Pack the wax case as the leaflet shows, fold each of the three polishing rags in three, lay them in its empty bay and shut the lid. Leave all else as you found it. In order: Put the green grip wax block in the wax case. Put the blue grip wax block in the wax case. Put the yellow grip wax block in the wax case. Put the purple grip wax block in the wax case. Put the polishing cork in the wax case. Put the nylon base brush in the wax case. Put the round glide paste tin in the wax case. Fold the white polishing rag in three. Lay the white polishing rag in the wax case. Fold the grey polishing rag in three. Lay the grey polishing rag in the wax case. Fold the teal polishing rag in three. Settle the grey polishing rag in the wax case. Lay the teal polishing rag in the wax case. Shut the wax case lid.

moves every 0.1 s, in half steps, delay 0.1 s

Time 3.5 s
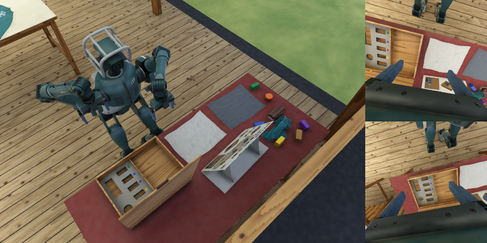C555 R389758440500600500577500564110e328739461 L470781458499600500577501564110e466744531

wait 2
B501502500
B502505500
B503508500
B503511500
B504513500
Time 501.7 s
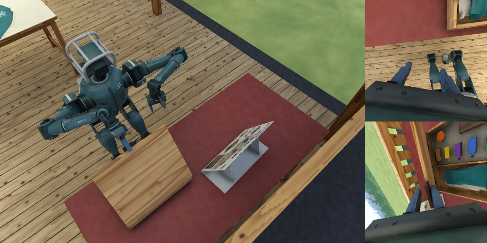C555 R429782405544573448453568556025e333761422 L455828501500600500406500466071e490777567

R483518520
R483520522502500501500
R483522522504500501500
R482526524
R480528525503500503500
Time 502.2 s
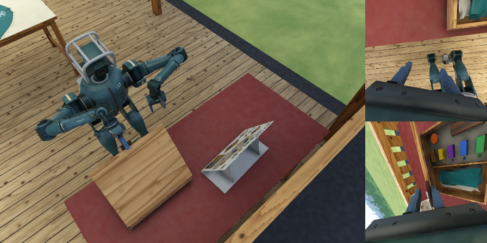C555 R424787410543574449452567557025e329763421 L455828501500600500406500466071e490777567

R480530525e484502499
R480530525503500503500e485500500
R480532525503500503500
R480534525503500503500
R480538525503500503504
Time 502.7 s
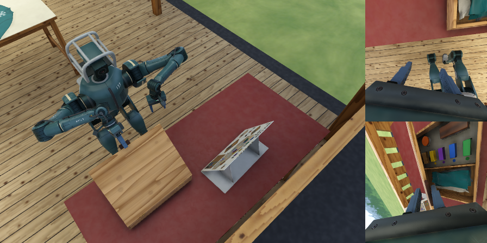C555 R419795416541577451451564559025e325764421 L455828501500600500406500466071e490776567

R480540525504500501500
R480540523504500501500
R483540522503500503500
R483542522505500504504
R485542521e494506498
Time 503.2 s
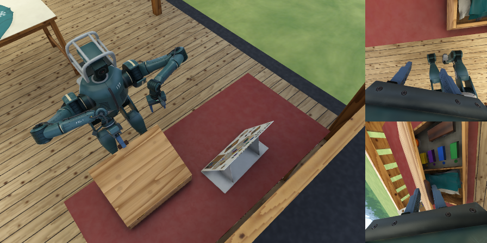C555 R414805423540579453450562560030e323767419 L455828501500600500406500466071e490776567

R486542519503500503500
R486542517503500503500
R486542517503500503504
R489542515503500503500
R489540513
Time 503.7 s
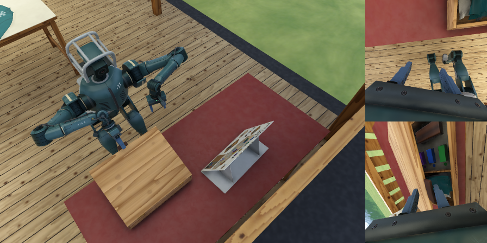C555 R410816427538581455448559562038e322769418 L455828501500600500406500466071e490777567

R490540512502500501500
R493538510502500501503
R493536508
R493532508501500503500
R494530506e505504497
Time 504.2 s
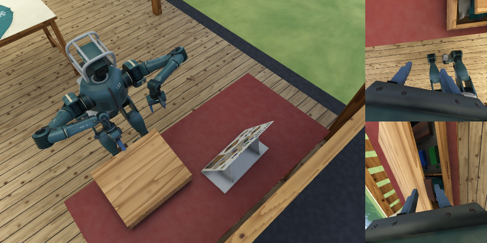C555 R407827430537582456447557563041e323773416 L455828501500600500406500466071e490777567

R496528505502500501500e504504499
R496524505502500501500
R497522503502500501503
R499518504
R499514502
